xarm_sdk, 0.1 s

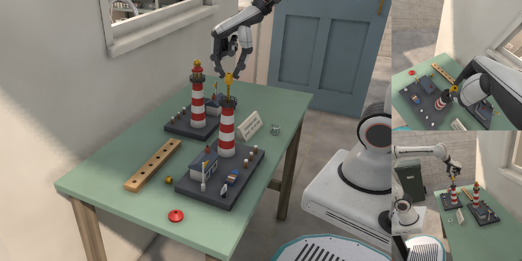R 467 178 312, -10 16 -98, 85 53 0, 8, tips 22 46 176, 22 86 177, 9 64 89, -15 60 80, -31 59 73. Base. Camera -68 939 666, 57 -64 -51, -76 -65 -2
arm.set_servo_cartesian([466.7, 178.0, 312.1, -180.0, -11.2, 122.0])
arm.set_gripper_position(51)
arm.move_thumb(21.7, 45.7, 175.6)
arm.move_index(22.1, 86.3, 177.1)
arm.move_middle(9.5, 64.1, 88.6)
arm.move_ring(-14.5, 60.0, 80.0)
arm.move_little(-31.0, 59.0, 72.7)
base.move(0.0, 0.0, 0.0)

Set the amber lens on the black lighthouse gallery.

arm.set_servo_cartesian([466.1, 177.5, 305.4, -179.9, -11.3, 122.0])
arm.set_gripper_position(0)
arm.move_thumb(22.5, 55.2, 173.0)
arm.move_index(23.2, 77.6, 174.4)
arm.move_middle(9.4, 64.1, 88.6)
arm.move_ring(-14.8, 60.5, 79.8)
arm.move_little(-30.3, 58.9, 72.7)
base.move(0.0, -0.1, 0.0)
